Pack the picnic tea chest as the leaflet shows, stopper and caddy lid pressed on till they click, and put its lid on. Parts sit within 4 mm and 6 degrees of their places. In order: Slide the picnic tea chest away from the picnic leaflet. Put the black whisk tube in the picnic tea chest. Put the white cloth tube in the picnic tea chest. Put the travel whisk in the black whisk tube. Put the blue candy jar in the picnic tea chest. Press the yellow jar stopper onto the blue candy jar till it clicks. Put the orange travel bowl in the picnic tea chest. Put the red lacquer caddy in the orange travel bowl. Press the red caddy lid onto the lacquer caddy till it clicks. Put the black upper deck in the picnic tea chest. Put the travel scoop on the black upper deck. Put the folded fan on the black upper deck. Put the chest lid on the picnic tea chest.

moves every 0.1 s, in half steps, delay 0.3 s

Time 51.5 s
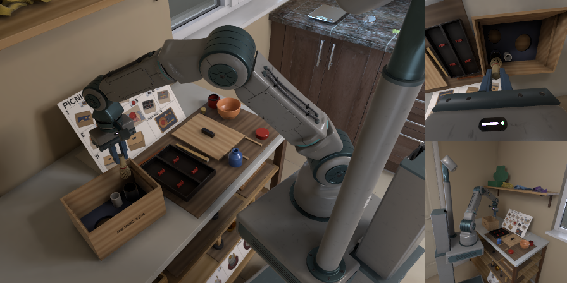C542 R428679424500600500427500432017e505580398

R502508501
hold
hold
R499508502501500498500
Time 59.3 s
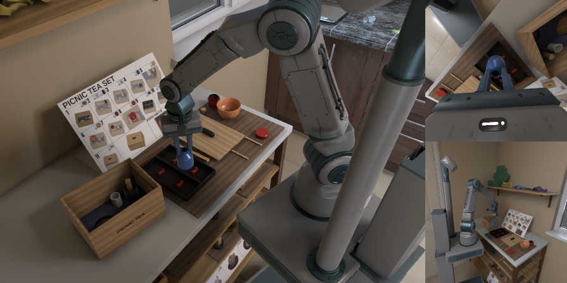C542 R471677432500600501402501480023e532562398

R414482441500528500500e454528462
R418506446500528500500e445536460
R429534454500524500500
R460570474500514503500
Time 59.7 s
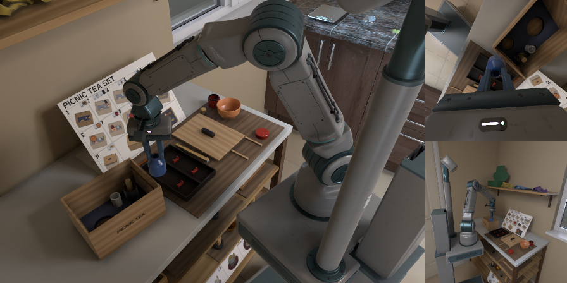C542 R452670419501600500400501501023e525566392

R486596492500506503500
R499606502
R500602503
R500582503
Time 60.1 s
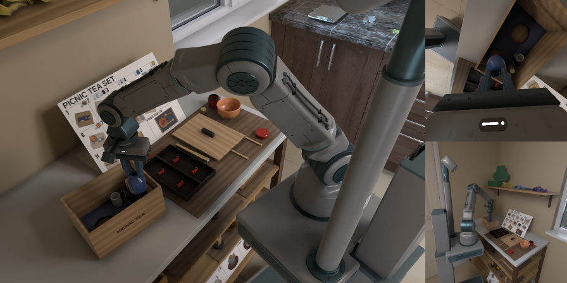C542 R440681410501600500401501516023e513574385

R503558502
R503530502
hold
R500498500
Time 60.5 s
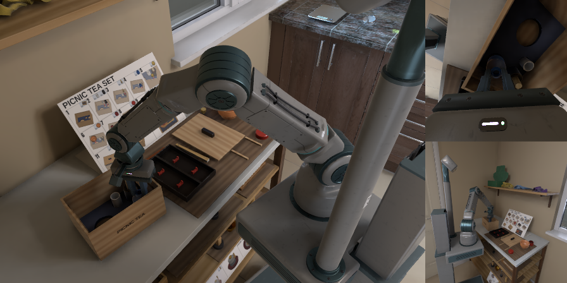C542 R440701411501600500401501516023e503583385

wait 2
R502504501
R503510502
R502516501503500500500
R502518501
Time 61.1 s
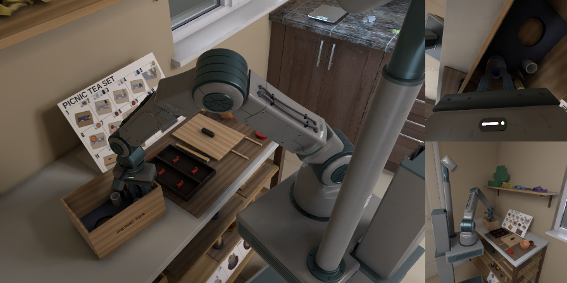C542 R440704411500600500401500516023e501584386

R501516498
R500514500
R500508500
hold
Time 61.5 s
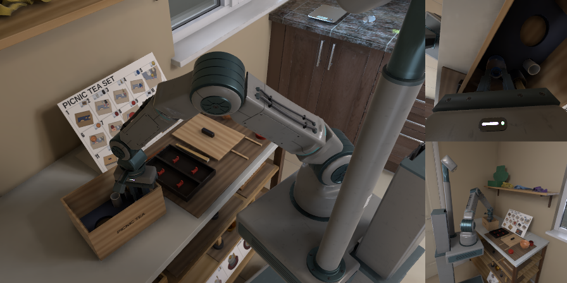C542 R440707411501600501401500516023e500586385

R502502501
hold
R502502501498500499510
hold
